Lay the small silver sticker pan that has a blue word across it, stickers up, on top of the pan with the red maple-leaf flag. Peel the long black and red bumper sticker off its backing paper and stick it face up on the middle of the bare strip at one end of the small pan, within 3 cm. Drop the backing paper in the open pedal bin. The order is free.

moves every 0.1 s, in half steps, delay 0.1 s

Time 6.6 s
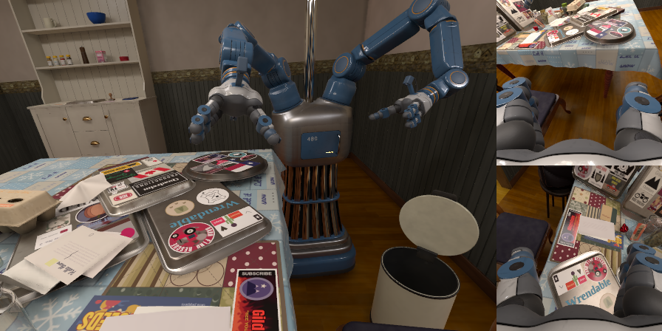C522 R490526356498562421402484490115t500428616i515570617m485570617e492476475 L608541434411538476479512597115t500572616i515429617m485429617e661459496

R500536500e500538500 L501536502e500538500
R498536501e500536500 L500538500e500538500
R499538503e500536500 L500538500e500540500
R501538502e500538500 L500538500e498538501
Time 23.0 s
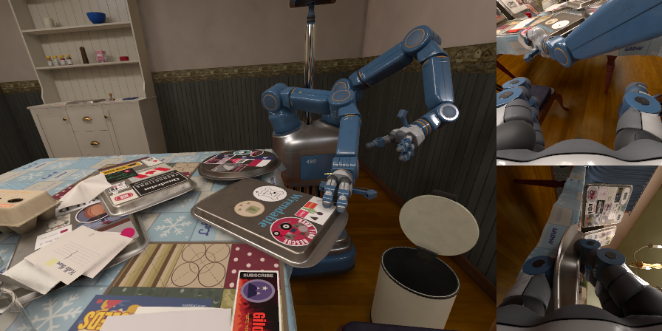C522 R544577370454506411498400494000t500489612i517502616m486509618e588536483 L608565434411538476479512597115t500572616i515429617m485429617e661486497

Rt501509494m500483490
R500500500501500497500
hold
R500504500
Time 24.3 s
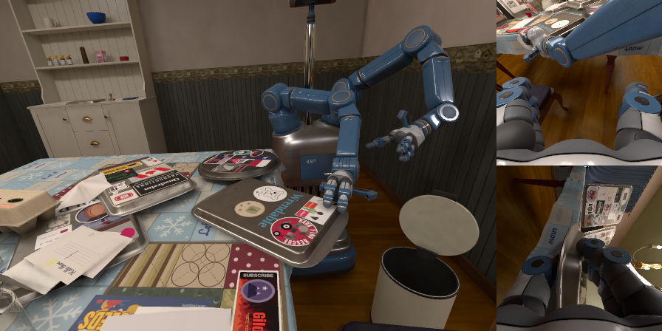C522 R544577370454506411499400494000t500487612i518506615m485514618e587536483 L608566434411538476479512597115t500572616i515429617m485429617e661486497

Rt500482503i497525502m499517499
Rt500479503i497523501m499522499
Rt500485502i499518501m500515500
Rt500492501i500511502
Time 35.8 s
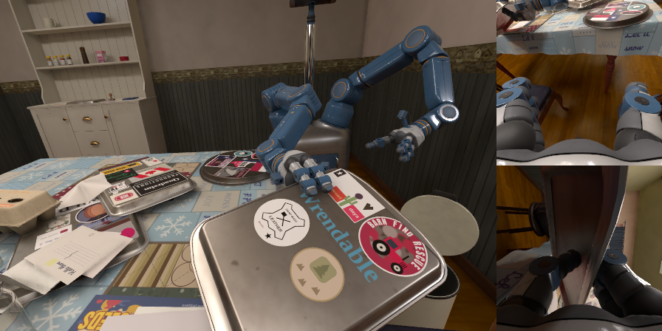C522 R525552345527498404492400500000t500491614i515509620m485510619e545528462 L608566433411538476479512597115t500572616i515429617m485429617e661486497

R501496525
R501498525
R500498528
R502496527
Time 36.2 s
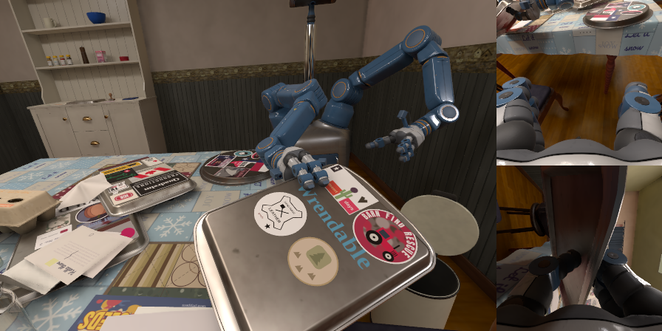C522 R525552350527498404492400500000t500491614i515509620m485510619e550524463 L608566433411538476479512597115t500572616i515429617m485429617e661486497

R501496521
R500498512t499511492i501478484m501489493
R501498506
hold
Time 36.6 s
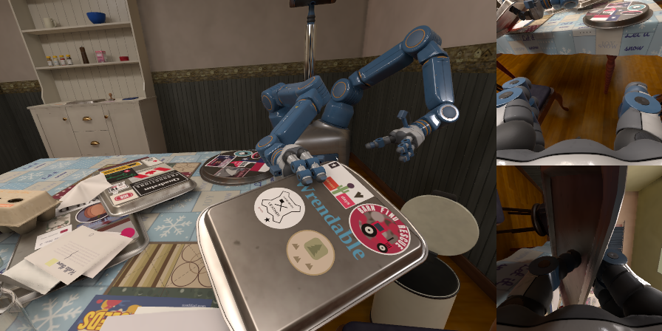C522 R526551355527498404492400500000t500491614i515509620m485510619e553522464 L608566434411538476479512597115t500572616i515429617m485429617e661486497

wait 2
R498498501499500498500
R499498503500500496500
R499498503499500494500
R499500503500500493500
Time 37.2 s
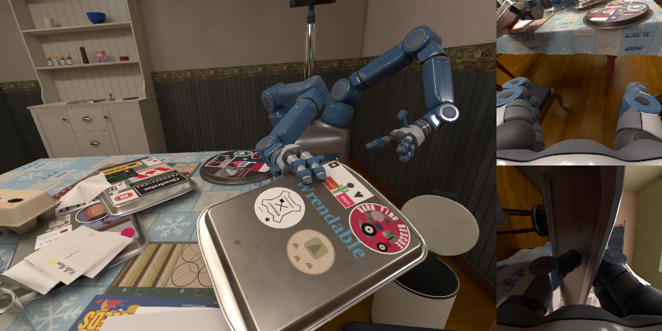C522 R526552355527498404490400499000t500491614i515509619m485511619e553521464 L608566434411538476479512597115t500572616i515429617m485429617e661486497

R501500506501500495500
R502500511500500496500e509500504
R501498518e515500505
R501498521
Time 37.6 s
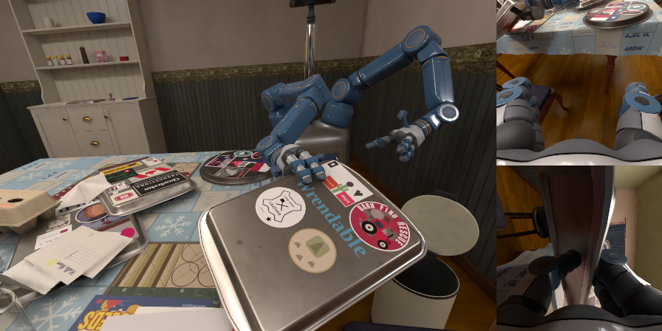C522 R526552356527498404486401499000t500491614i516509619m486511619e554521464 L608566434411538476479512597115t500572616i515429617m485429617e661486497

R500498523500500500500
R502498522
R500498516
R500498512
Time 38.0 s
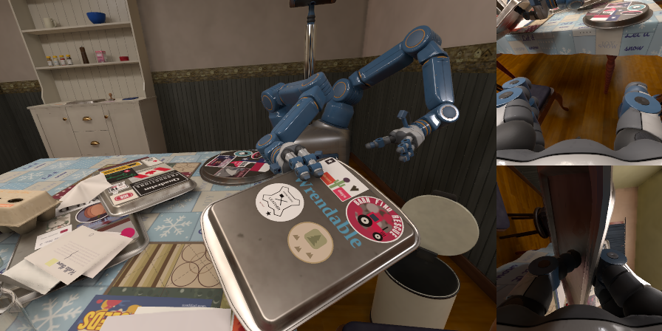C522 R526552361527498404485401498000t500491614i516508619m486511619e557519466 L608566434411538476479512597115t500572616i515429617m485429617e661486497

hold
hold
hold
R500486500
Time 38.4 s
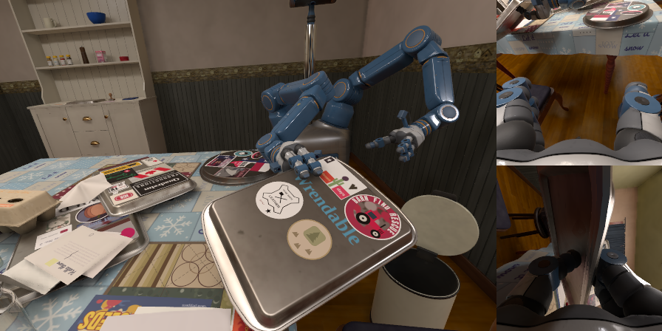C522 R526552362527498404485401498000t500491614i516508619m486511619e558518466 L608566434411538476479512597115t500572616i515429617m485429617e661486497

R500472500
R500458500
R499454494e500480504
R498464478499500498500e493494500
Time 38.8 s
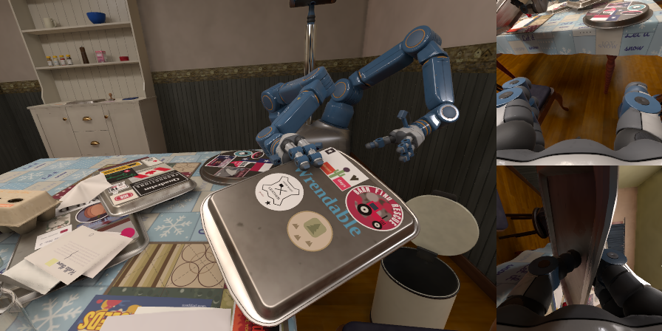C522 R526546362527498404485401498000t500491614i516509619m486511619e558515467 L608566434411538476479512597115t500572616i515429617m485429617e661486497

R498478462501502497500
R496486454501502497500
R496488451501502497500
R496488451503502498500t500510493i501478484m499488493
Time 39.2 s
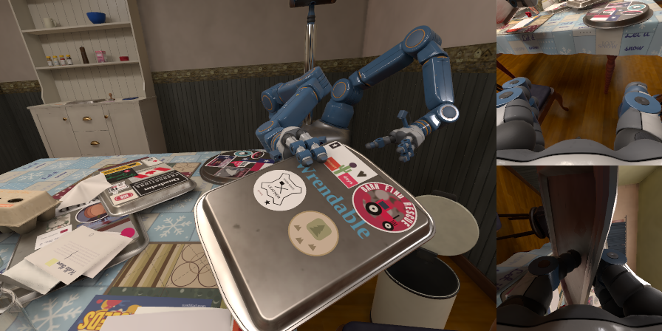C522 R525541353526499403483401497000t500491614i516508619m486511619e554515466 L608566433411538476479512597115t500572616i515429617m485429617e661486497

R496488451502502499500
R495488449501502497500
R496492451501502497500
R497498455501502497500
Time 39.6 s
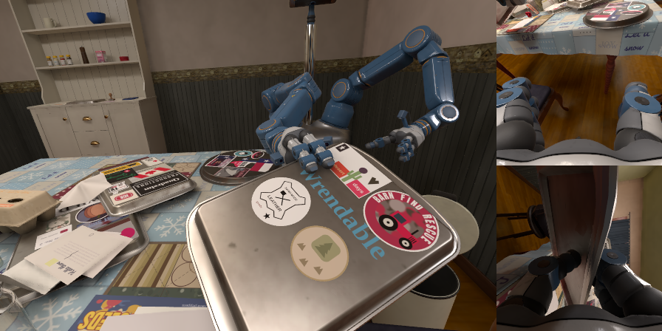C522 R525539343524501403481402494000t500491614i516508619m485511619e544518462 L608566434411538476479512597115t500572616i515429617m485429617e661486497

R497506464501502497500
R498514478
R499518491
R500516500
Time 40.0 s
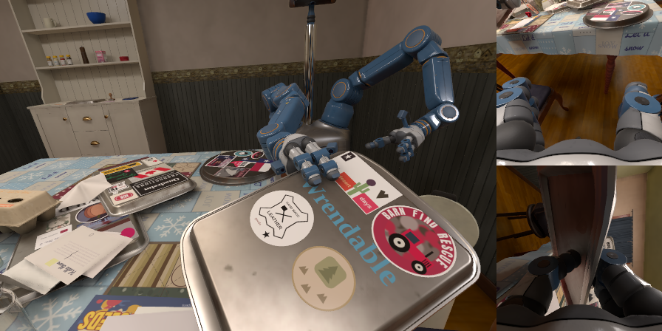C522 R524541334523502403480402493000t500491614i516508619m485511619e534526460 L608566433411538476479512597115t500572616i515429617m485429617e661486497

R501510502
R501510502
R500514500
R500514500
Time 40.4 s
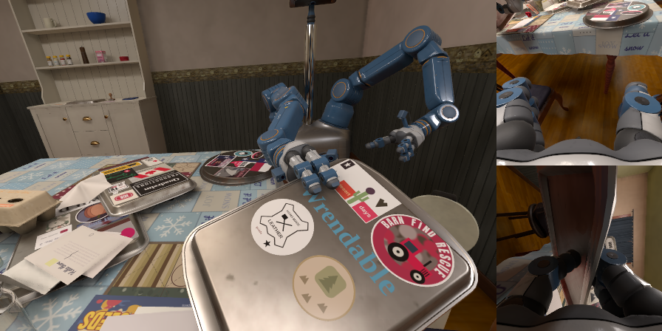C522 R524545334523502403479402493000t500491614i516508619m485511619e533529460 L608566433411538476479512597115t500572616i515429617m485429617e661486497

R498512501
R501506502499500498500
R501502502500500496500
R501498502500500493500
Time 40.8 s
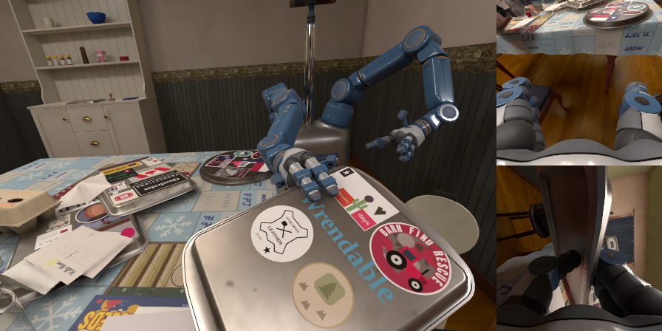C522 R524547334523502403479402493000t500491614i516508619m485511619e532531460 L608566434411538476479512597115t500572616i515429617m485429617e661486497

hold
hold
hold
R499498505
R499498510
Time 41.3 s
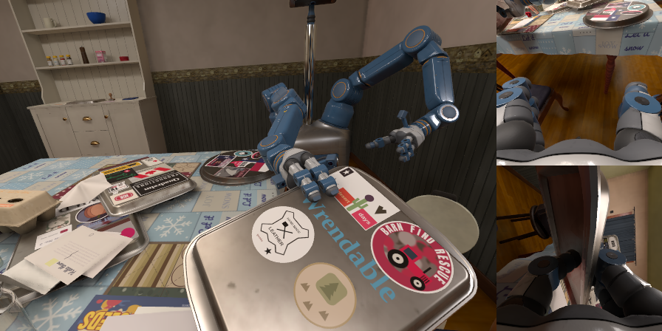C522 R524547334523502403476403493000t500491614i516508619m485511620e532531460 L608566434411538476479512597115t500572616i515429617m485429617e661486497

R500498512e523492503
R500498512i500479483m499487492
R502498511
R500496512
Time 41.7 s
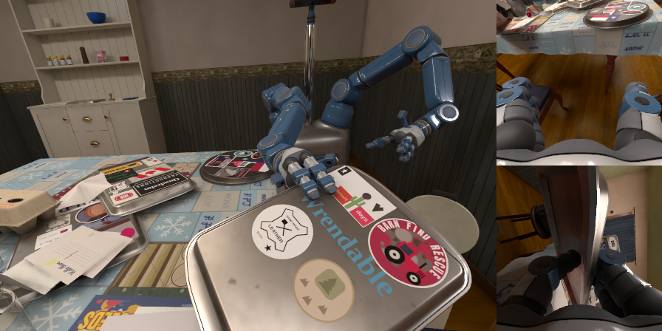C522 R524548336523502403476403493000t500491614i516507619m485511620e536529460 L608566433411538476479512597115t500572616i515429617m485429617e661486497

R500498512
R500500512
R502500511
R502498511
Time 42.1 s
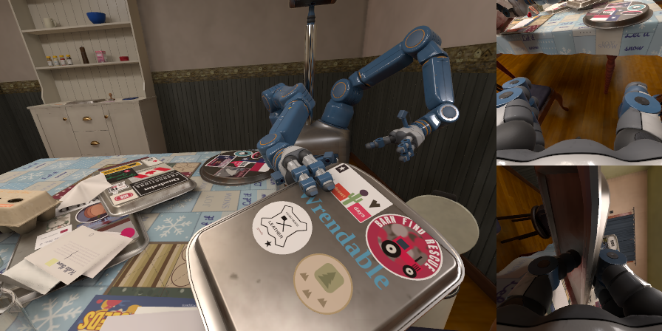C522 R524548339523502403476403493000t500491614i516507619m485512620e539526461 L608566433411538476479512597115t500572616i515429617m485429617e661486497

R500498512
R499498510
R501498506
hold
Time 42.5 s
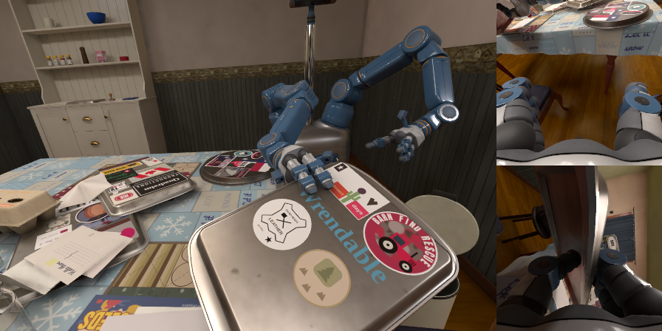C522 R524548341523502403476403493000t500491614i516507619m486512620e542524461 L608566434411538476479512597115t500572616i515429617m485429617e661486497

hold
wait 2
R499488503
R499476503
R500466504
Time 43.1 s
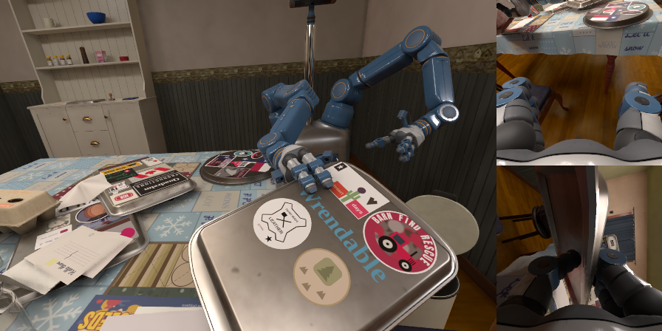C522 R524547341523502403476403493000t500491614i516507619m486512620e542524461 L608566433411538476479512597115t500572616i515429617m485429617e661486497

R500464504500502500500
R499472503498504501500
R496484498498508504500
R496500493496514509500e519514500
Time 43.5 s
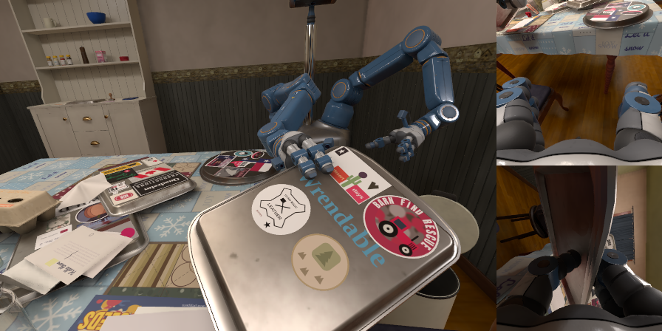C522 R524541342522502402476403493000t500491614i516508619m485511619e544519462 L608566434411538476479512597115t500572616i515429617m485429617e661486497

R497508490495518510500t500510494i499478484m499486492
R497514490495518510500
R494514490495518510500
R494512490495520510500
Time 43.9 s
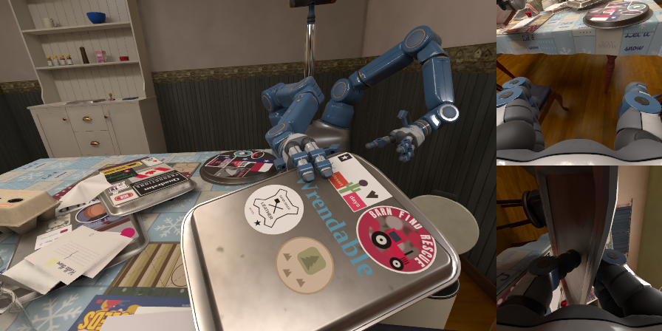C522 R523543339510501400482402497000t500491614i515508619m485511619e547522463 L608566433411538476479512597115t500572616i515429617m485429617e661486497

R494512490495520510500
R494512490495518510500
R492514491495518510500
R492512491495518510500
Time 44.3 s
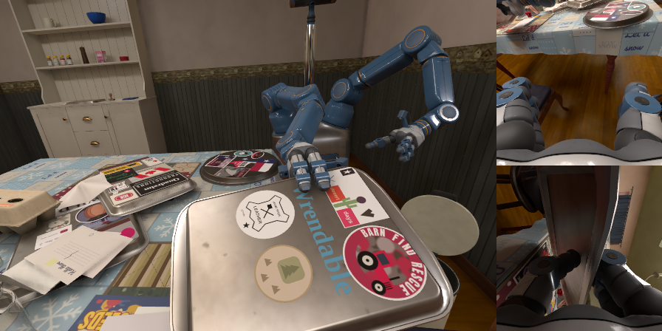C522 R522546337497499400488401502000t500491614i515508619m485510619e549529462 L608566434411538476479512597115t500572616i515429617m485429617e661486497

R495512491495518510500
R496510493495516508500
R497508495495514508500
R497506495495512508500
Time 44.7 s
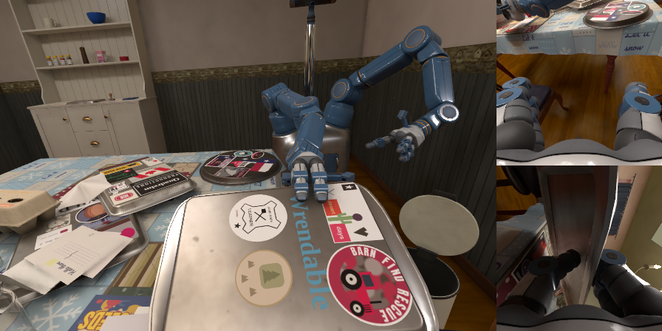C522 R520549334482496402497400505000t500491614i515508619m485510619e547538462 L608566433411538476479512597115t500572616i515429617m485429617e661486497

R498510497497510507500
R496506498498508504500
R496498500498506504500
R496496500
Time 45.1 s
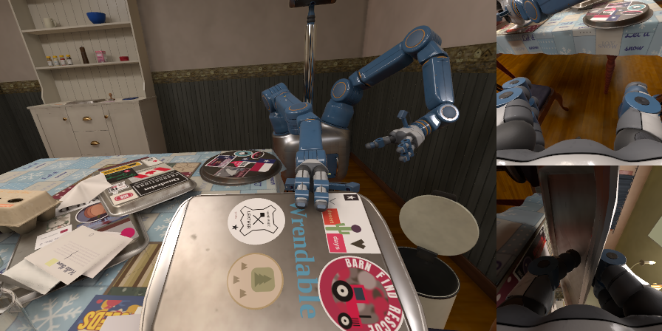C522 R520552333476494403501400506000t500491614i515508619m485510619e541542461 L608566433411538476479512597115t500572616i515429617m485429617e661486497

Ri500478483m500488493
hold
hold
R499502503
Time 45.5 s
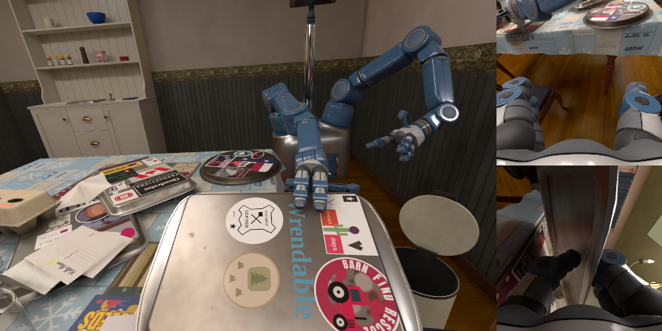C522 R520552333474493404502400507000t500491614i515508619m485510619e539542461 L608566433411538476479512597115t500572616i515429617m485429617e661486497

R500510504
R500518504
R501522506
R500526507
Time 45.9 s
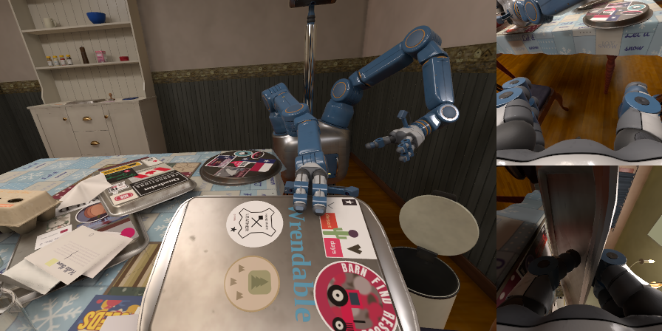C522 R520554333474493404502400507000t500491614i515508619m485511619e539543461 L608566433411538476479512597115t500572616i515429617m485429617e661486497

R502524508
R501524509
R501524509
R501524509501500502500
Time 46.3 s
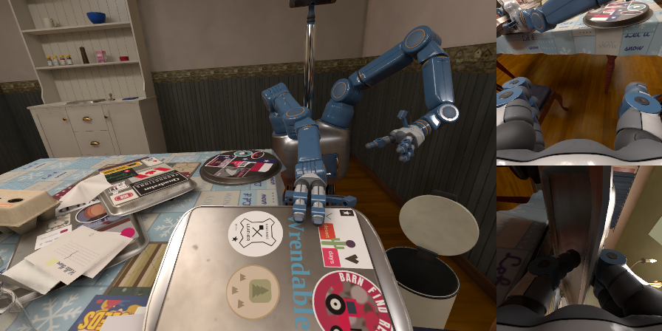C522 R520560335474493404502400507000t500491614i515508619m485510619e541546462 L608566434411538476479512597115t500572616i515429617m485429617e661486497

R501524509
R501524509
R499524510502500499500
R501526509e511518507
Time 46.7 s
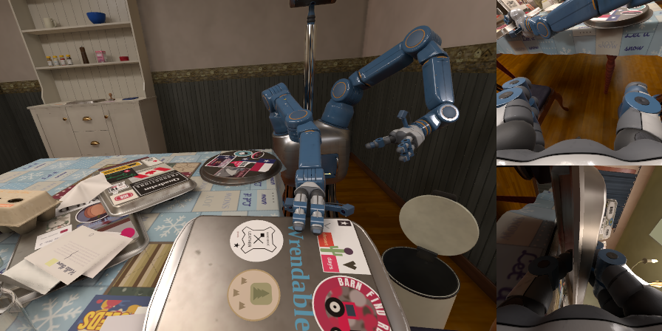C522 R520566336474493404502400506000t500490615i515508619m485510619e543549463 L608566434411538476479512597115t500572616i515429617m485429617e661486497

R501526509503500501500e508520505
R500526507
R501524506503500501500
R500520504
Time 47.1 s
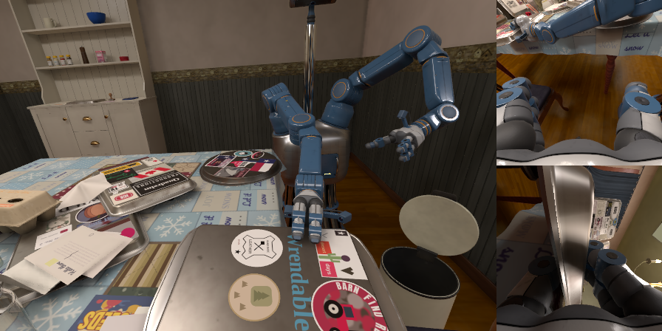C522 R520572338474495404502400505000t500490615i515508619m485510619e544553464 L608565434411538476479512597115t500572616i515429617m485429617e661486497

R499512503502500499500
R499506503
Rt500512491m500489493
hold
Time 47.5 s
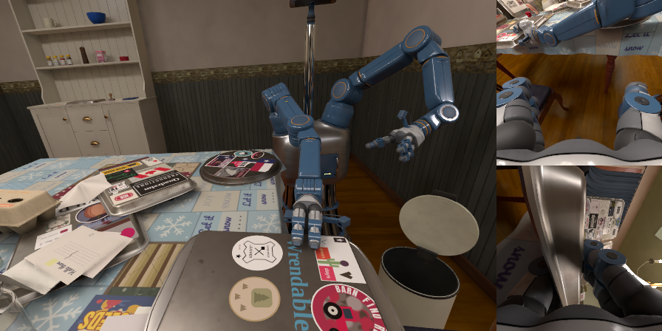C522 R520576339474496404501400504000t500490615i515508619m485510619e544554464 L608566434411538476479512597115t500572616i515429617m485429617e661486497

hold
Rt500507496i500487492m500494497
Rt500501500i500499500m500499500
Rt500499500i500502498m500503498
Rt500499500i500503497m500505500
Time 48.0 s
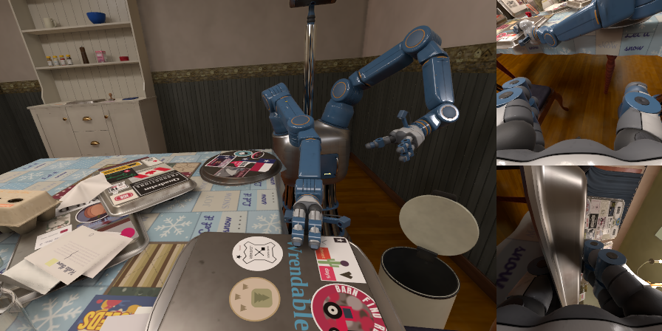C522 R520576339474496404501400504000t500489616i515509620m485510619e544554464 L608566434411538476479512597115t500572616i515429617m485429617e661486497

Rt500499499i500504498m500504498
Rt500498499i500504498m500504499
Rt500491500i500509500m500509500
Rt500490499m500507500
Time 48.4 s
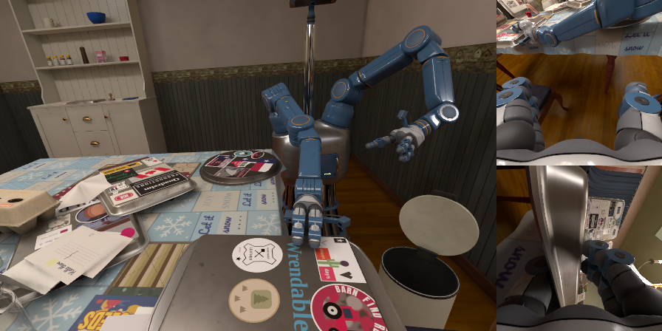C522 R520576339474496404501400503003t500486616i515512617m485513617e544554464 L608566434411538476479512597115t500572616i515429617m485429617e661486497

Rt500491499
Rt500496500
Rt500500501i500502500
hold
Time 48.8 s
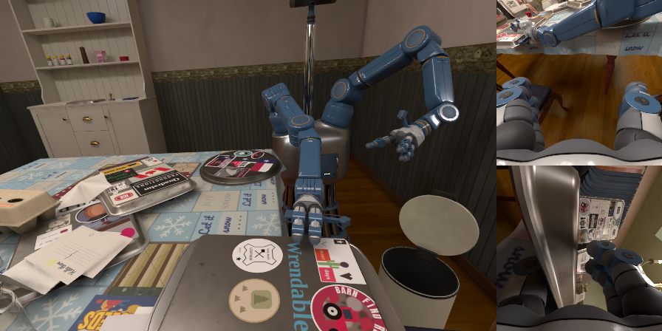C522 R520576339474496404501400503019t500477615i515518617m485519617e544554464 L608566434411538476479512597115t500572616i515429617m485429617e661486497

Ri500501500
hold
R503500501
R513500502502502499500
R524500504502504499500
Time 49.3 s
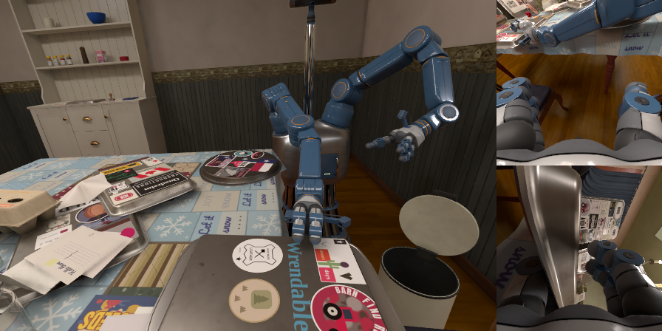C522 R521576339474497404501400503019t500478616i515520617m485520617e544554464 L608566434411538476479512597115t500572616i515429617m485429617e661486497

R535500507504506500500
R539500507504506500500
R540498509503506498500
R535500507503506498500
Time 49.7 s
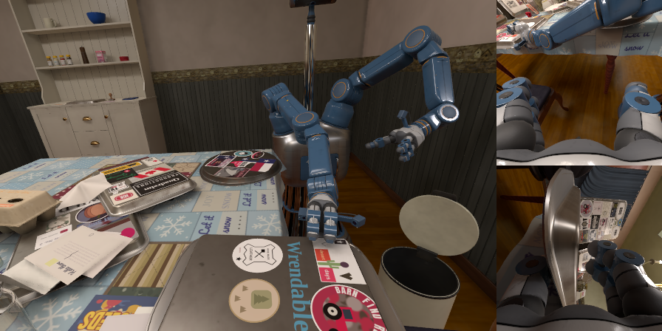C522 R529576340470499405500400500019t500478616i515520617m485520617e549552465 L608566434411538476479512597115t500572616i515429617m485429617e661486497

R528500504504504500500
R515500502
R508498502
hold
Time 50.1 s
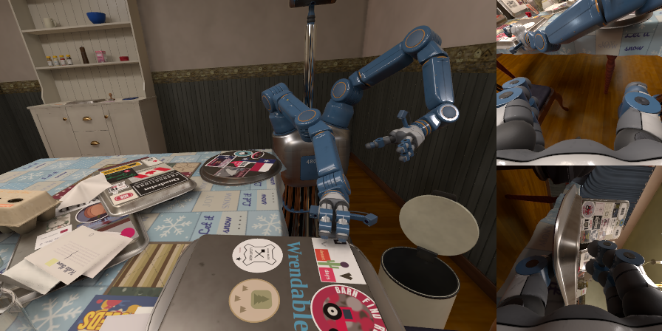C522 R534576341467502405500400498019t500478616i515520617m485520617e552550465 L608566434411538476479512597115t500572616i515429617m485429617e661486497

hold
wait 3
R497500499
hold
hold
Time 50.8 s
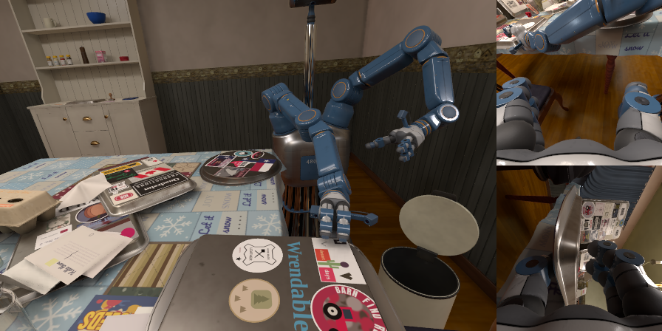C522 R534576341468502405500400498019t500478616i515520617m485520617e552550465 L608566434411538476479512597115t500572616i515429617m485429617e661486497

hold
Rt500506500i500496500m500495500
hold
Rt500506500i500495500m500495500
Rt500500499i500495500m500494502
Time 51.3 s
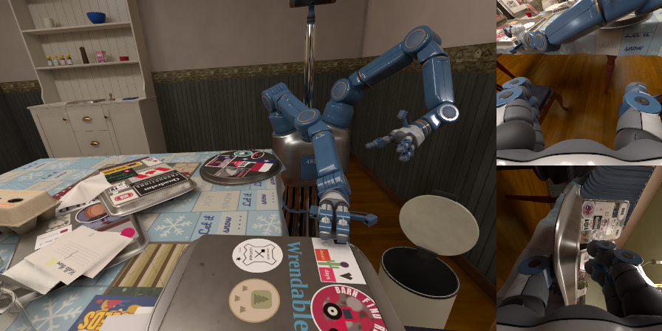C522 R534576341468502405500400498016t500480616i515519617m485518618e552550465 L608566434411538476479512597115t500572616i515429617m485429617e661486497

Ri500494502m500493502
Ri500494503m500492501
Rt500499500i500492501m500492499
hold
